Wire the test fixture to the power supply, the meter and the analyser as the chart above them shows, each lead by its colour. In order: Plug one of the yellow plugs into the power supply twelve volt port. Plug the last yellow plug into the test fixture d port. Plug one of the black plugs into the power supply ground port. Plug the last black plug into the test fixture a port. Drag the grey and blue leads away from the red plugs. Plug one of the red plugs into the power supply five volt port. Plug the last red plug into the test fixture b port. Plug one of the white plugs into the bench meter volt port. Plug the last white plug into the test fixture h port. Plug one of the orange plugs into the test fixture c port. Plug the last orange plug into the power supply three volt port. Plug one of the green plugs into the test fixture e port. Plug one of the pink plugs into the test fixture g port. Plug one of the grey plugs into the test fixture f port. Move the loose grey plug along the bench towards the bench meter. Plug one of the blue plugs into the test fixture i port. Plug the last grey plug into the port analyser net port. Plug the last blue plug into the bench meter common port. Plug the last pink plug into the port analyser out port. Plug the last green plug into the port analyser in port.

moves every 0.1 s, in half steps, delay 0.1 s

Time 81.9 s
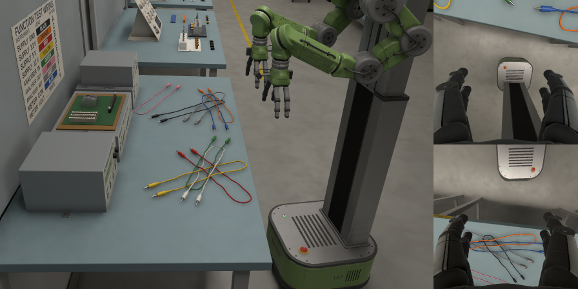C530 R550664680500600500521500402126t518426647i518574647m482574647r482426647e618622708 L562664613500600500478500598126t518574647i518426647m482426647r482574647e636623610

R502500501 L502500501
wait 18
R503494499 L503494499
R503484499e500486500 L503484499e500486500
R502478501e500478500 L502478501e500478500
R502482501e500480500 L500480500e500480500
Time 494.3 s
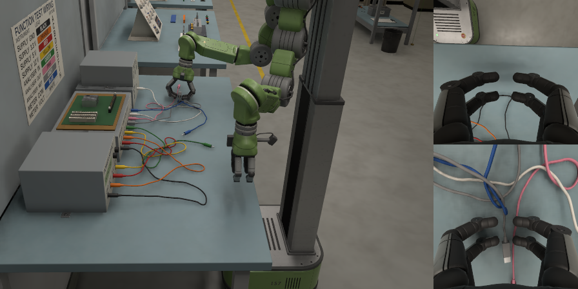C530 R467697695484598485401484502022t519481630i518519631m482519631r482482630e554642700 L527676512500600500506500400020t518518631i518482630m482481630r482518631e556635581

hold
hold
Rt500503500i500497500m500497500r500501501
Rt500505500i500495500m500495500r500504501
Ri500495500m500495500
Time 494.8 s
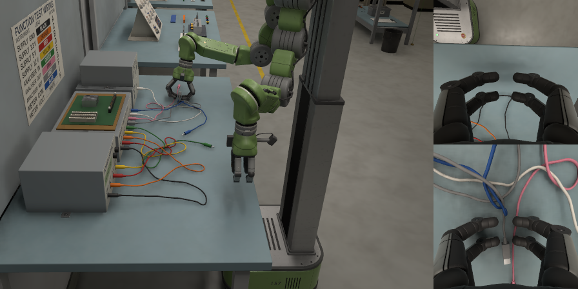C530 R467697694483597485401483502017t519484630i518517631m482517631r482483629e555642700 L527676512500600500506500400020t518518631i518482630m482481630r482518631e556636581

Rt500504500i500495500m500495500r500504501
Ri500495500m500495500r500504501
Rt500503500i500495500m500495500r500504501
Rt500503500i500495500m500495500r500504501
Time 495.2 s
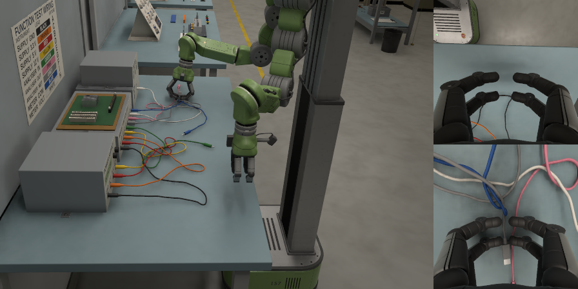C530 R467697694483597485401483502009t519487630i518512631m482512631r482488630e555642700 L527676512500600500506500400020t518518631i518482630m482481630r482518631e556636581

Rt500504500i500495500m500495500r500504501
Rt500504500i500495500m500495500r500504501
Rt500504500i500495500m500499500r500499500
R503502502t500504500i500495499m500500499
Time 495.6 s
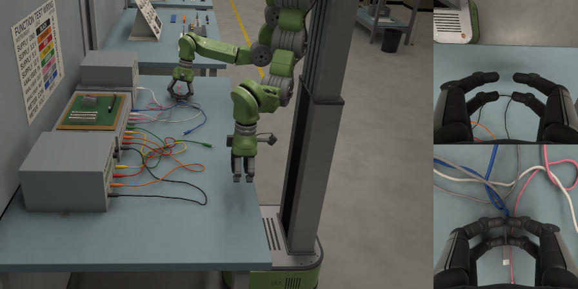C530 R467697694483597485401483502000t519492631i518506631m482508631r482491631e555642700 L527676512500600500506500400020t518518631i518482630m482481630r482518631e556635581

Rt500504500i500494499
Rt500505500
Rt500505499
Rt500506499
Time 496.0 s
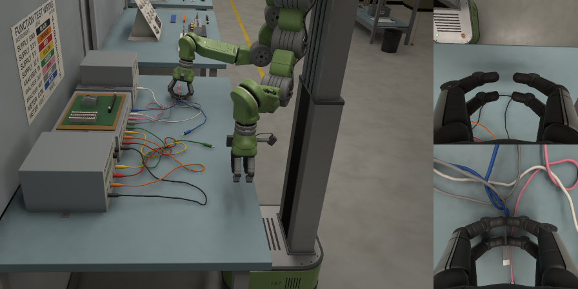C530 R467697694483597485401483502000t519494633i518505633m482509630r482490630e555642700 L527676512500600500506500400020t518518631i518482630m482481630r482518631e556636581

Rt500504497i500493496m500497499r500503499
R502496501501500498500t500505495i500490494m500494497r500505498
R502484501507498492500
R499470502512498486500
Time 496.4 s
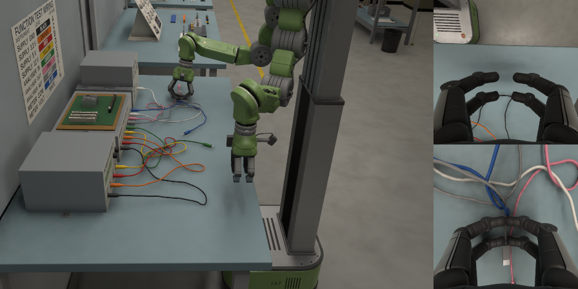C530 R468696694485598487401485501000t519494632i518505633m482508630r482491630e553642700 L527676512500600500506500400020t518518631i518482630m482481630r482518631e556636581

R499468502519498479500t500506496i500490494m500494497r500506497
R500474500521500475500t500507496i500489493
R501484498514500483500i500488493m500493496r500507496
Rt500508495i500488492m500492495r500508495
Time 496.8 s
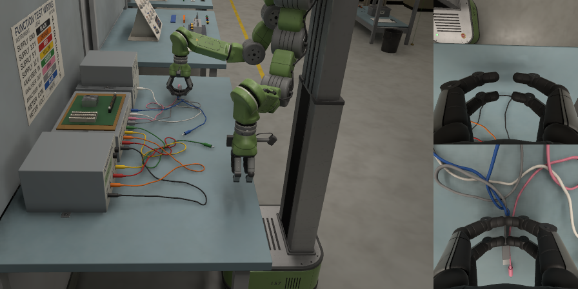C530 R468692695499600499400499499000t519494631i518505632m482508630r482491630e546640699 L527676512500600500506500400020t518518631i518482630m482481630r482518631e556636581

Rt500503498i500494496m500498499r500503499
R502500504500500500500i500495496
R501496503500498500500t500502498
R498480503500488500500
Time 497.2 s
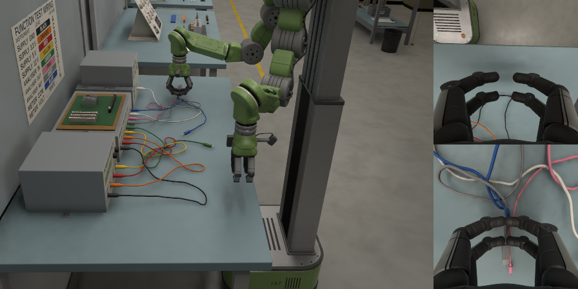C530 R468691695500600500400500499000t519494631i518505632m482508630r482491630e544640699 L527676512500600500506500400020t518518631i518482630m482481630r482518631e556636581

R493460505497478501500i500495497m500497499
R491444508495468501500
R490436510495460501500t500502498i500496497
R486434513495452501500
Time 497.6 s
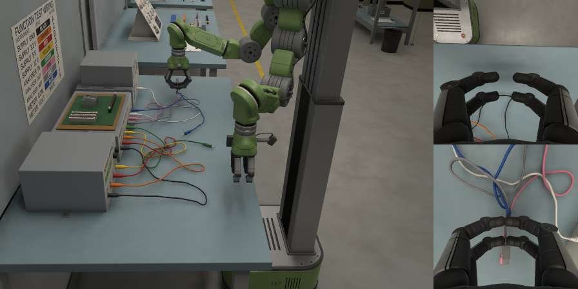C530 R466681696499600497403499478000t519493631i518505632m482508630r482491631e541637700 L527676512500600500506500400020t518518631i518482630m482481630r482518631e556635581

R483440513495448501500
R482452515493448500500
R481464517493446500500t500502498i500497497
R478474518493444500500
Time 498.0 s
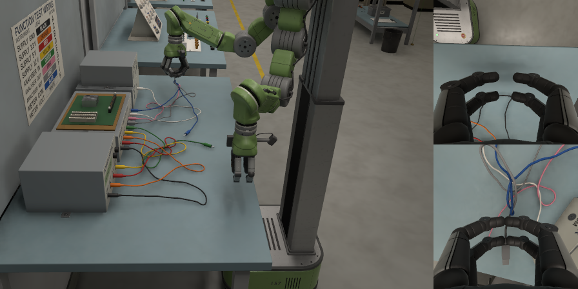C530 R462670698500600492418496444000t519493630i518505631m482508631r482491631e535631701 L527676512500600500506500400020t518518631i518482630m482481630r482518631e556636581

R478482518493444500500t500501499i500497498
R478486518494444499500e467462509 Le500502500
R478486518494444499500
R477486519494444499500
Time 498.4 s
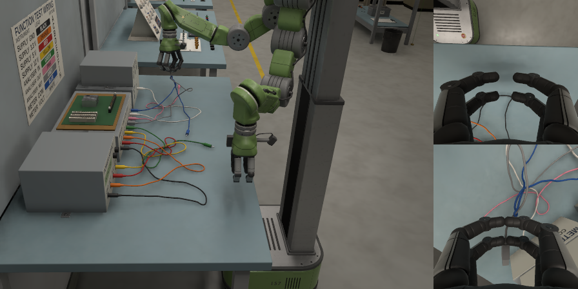C530 R457667702505599488446493416000t519493630i518505631m482508631r482491631e528624703 L527676512500600500506500400020t518518631i518482630m482481630r482518631e556636581

R476488518494444499500i500497498
R473486519495444497500
R471488518495444497500
R462492518497450498500
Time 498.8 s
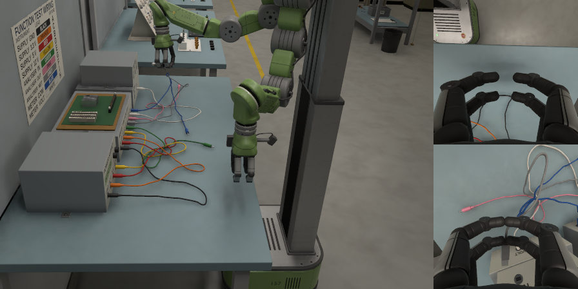C530 R451665705513598488484490402000t519493630i518505631m482508631r482491631e519617705 L527676512500600500506500400020t518518631i518482630m482481630r482518631e556636581

R454500513497460498500
R452508507498476499500
R460512502500490500500
R477510500
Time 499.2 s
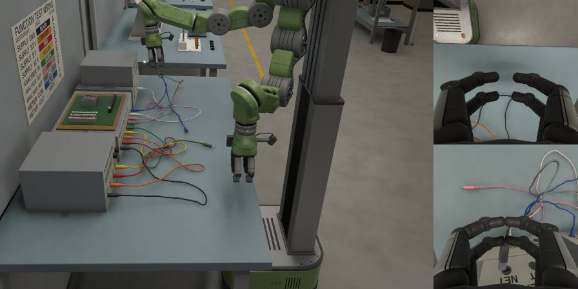C530 R442666707517598489503488401000t519493630i518505631m482508631r482491630e508612706 L527676512500600500506500400020t518518631i518482630m482481630r482518631e556636581

Rt500505496i500492494m500492495r500507495
Rt499514491i500480485m500481486r500519487
Rt499519485i500473476m500474477r500526478
Ri500472476m500475478
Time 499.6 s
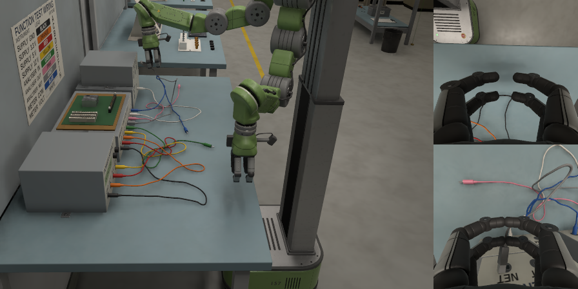C530 R441667707516598489503488401000t518494629i518505630m482506629r482492630e507612706 L527676512500600500506500400020t518518631i518482630m482481630r482518631e556636581

Rt500517488i500474480m500478483r500523483
Rt501515490i500477483m500481486r500519486
Rt501513492i500480486m500484489r500516489
Rt501511493i500483489m500488492r500512492
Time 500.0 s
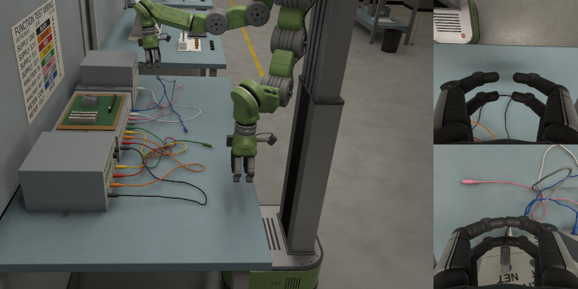C530 R440667707516598489503488401000t518494630i518505631m482506630r482492630e507612706 L527676512500600500506500400020t518518631i518482630m482481630r482518631e556636581

Rt500508496i500487493m500492495r500509495
Rt500506497i500490495m500496497r500505497
Rt500505498i500491496m500497498r500503498
R502498501
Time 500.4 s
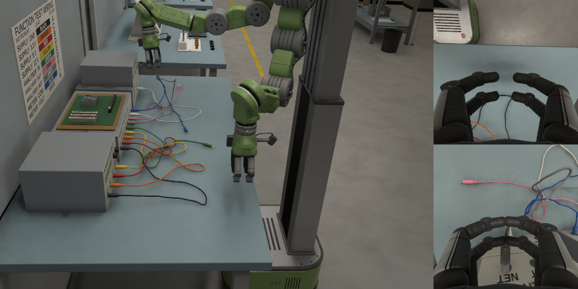C530 R441667707516598489503488401000t518494631i518505632m482507630r482492630e507612706 L527676512500600500506500400020t518518631i518482630m482481630r482518631e556636581

hold
hold
hold
hold
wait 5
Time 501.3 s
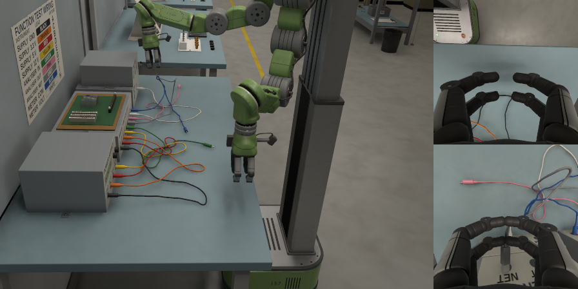C530 R440667707516598489503488401000t518494632i518505632m482506630r482492630e507612706 L527676512500600500506500400020t518518631i518482630m482481630r482518631e556636581

hold
hold
hold
hold
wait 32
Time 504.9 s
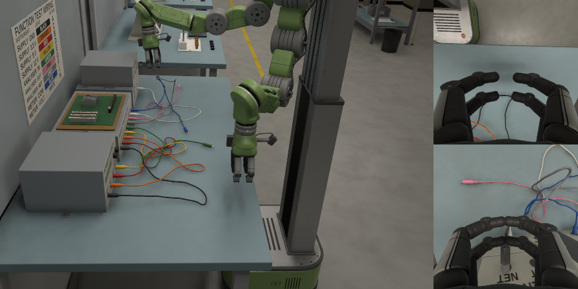C530 R440667707516598489503488401000t518494632i518505632m482506630r482492630e507612706 L527676512500600500506500400020t518518631i518482630m482481630r482518631e556636581

hold
hold
hold
hold
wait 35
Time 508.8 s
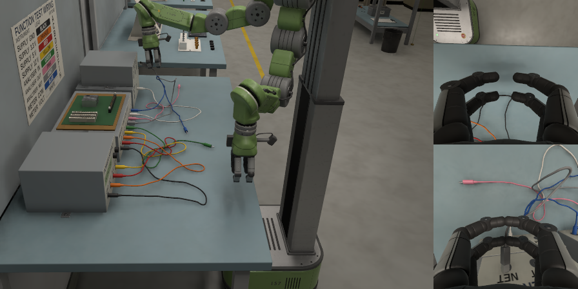C530 R440667707516598489503488401000t518494632i518505632m482506630r482492630e507612706 L527676512500600500506500400020t518518631i518482630m482481630r482518631e556636581

hold
hold
hold
hold
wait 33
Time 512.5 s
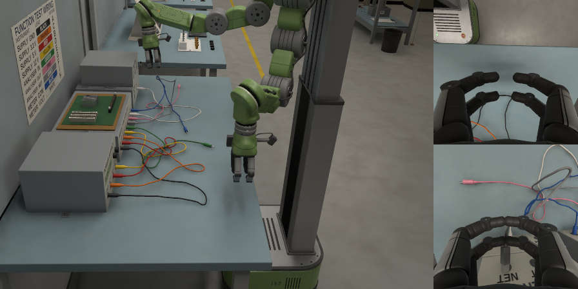C530 R440667707516598489503488401000t518494632i518505632m482506630r482492630e507612706 L527676512500600500506500400020t518518631i518482630m482481630r482518631e556636581

hold
hold
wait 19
R513504505500514500500
R525510512500532500500
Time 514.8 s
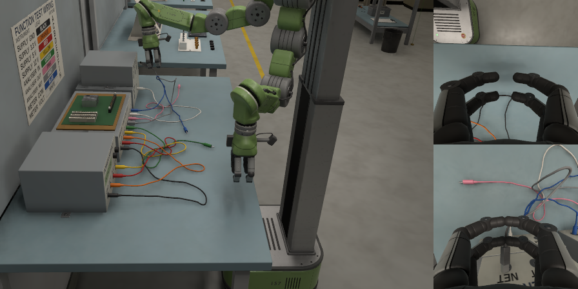C530 R441667707516598489500489401000t518494632i518505632m482506630r482492630e508613706 L527676512500600500506500400020t518518631i518482630m482481630r482518631e556636581

R536516518500546500500
R538518522500554500500
R535524520498558499500
R528530520498560499500
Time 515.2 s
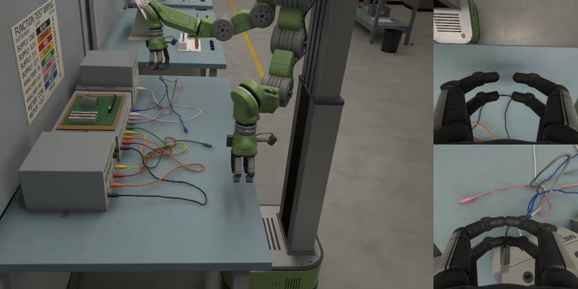C530 R448671711511598484464488407000t518494632i518505632m482506630r482492630e516620708 L527676512500600500506500400020t518518631i518482630m482481630r482518631e556636581

R520536521497560498500
R513540521496558500500
R509544521496558500500
R506546522497558501500
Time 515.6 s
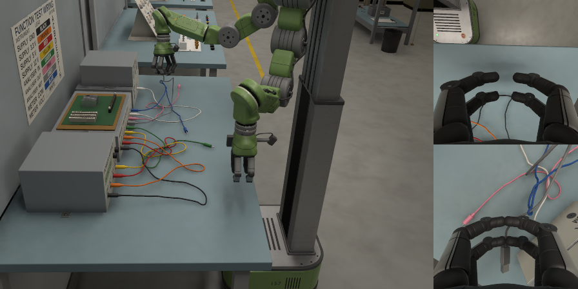C530 R450680714503597478429487431000t518494632i518505632m482506630r482492630e523628709 L527676512500600500506500400020t518518631i518482630m482481630r482518631e556636581

R505546524497558501500
R503548523497554501500
R501548519497540501500
R498546515499524502500
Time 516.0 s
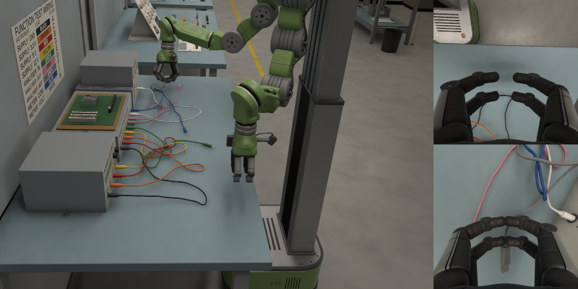C530 R450690719495597476409486461000t519494632i518505632m482506630r482492630e527633710 L527676512500600500506500400020t518518631i518482630m482481630r482518631e556636581

R498542512500512500500
R499536511500506500500
R500520507
hold
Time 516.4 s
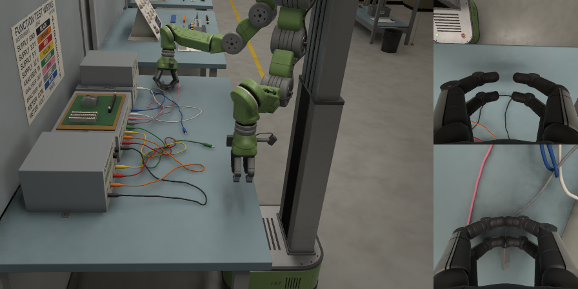C530 R450697721494597476407486467000t519494632i518505632m482506629r482492630e527633711 L527676512500600500506500400020t518518631i518482630m482481630r482518631e556636581

hold
hold
hold
Rt500504497i500494496m500498499r500502498
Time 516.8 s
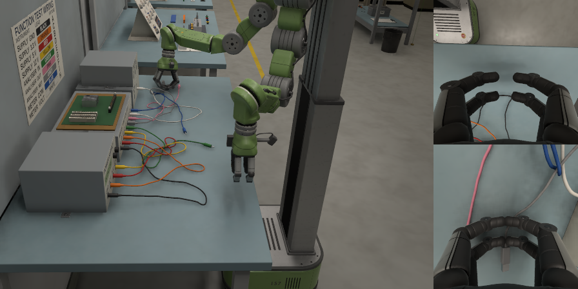C530 R450697721493597476407486467000t518494632i518505632m482506629r482492630e527634711 L527676512500600500506500400020t518518631i518482630m482481630r482518631e556636581

Rt500496499i500503498m500506500r500495500
Rt500487499i500514499m500514501r500488501
Rt500484501i500518499m500516502r500486502
Ri500515500m500512501r500489501
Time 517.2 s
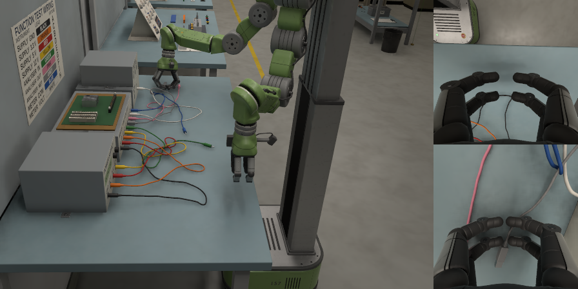C530 R450697721493597476407486467016t518483631i518515631m482517630r482484630e527634711 L527676512500600500506500400020t518518631i518482630m482481630r482518631e556636581

Rt500494500r500492500
R502500501500502500500r500494501
Rt500500499r500495501
hold
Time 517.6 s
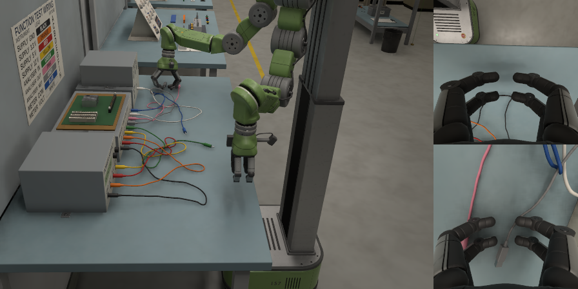C530 R450697721493597477406486468030t518477631i518523631m482523630r482477630e527634711 L527676512500600500506500400020t518518631i518482630m482481630r482518631e556636581

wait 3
R502500501504500500500
R501502503514502496500r500498502
R498502503519504495500
R498500503522504494500
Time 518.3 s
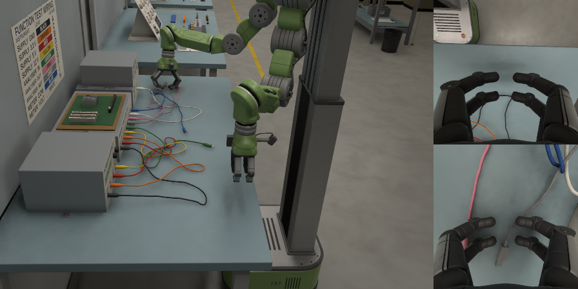C530 R450697721495598483406489468030t518477631i518523631m482523630r482476631e527634709 L527676512500600500506500400020t518518631i518482630m482481630r482518631e556636581

R498500503522506494500
R500500504521506491500r500501500
R500500504516504493500r500502499
R501500503508502498500
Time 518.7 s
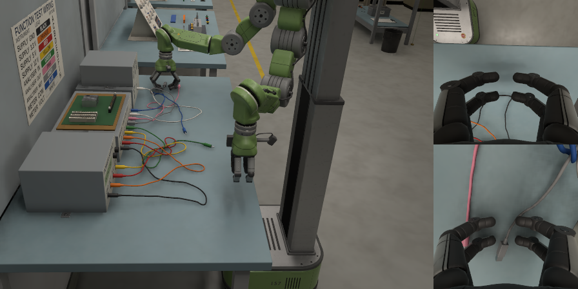C530 R449697722500600498405499470030t518477631i518523631m482523630r482475632e525633707 L527676512500600500506500400020t518518631i518482630m482481630r482518631e556636581

hold
R502498501
hold
Rr500501500
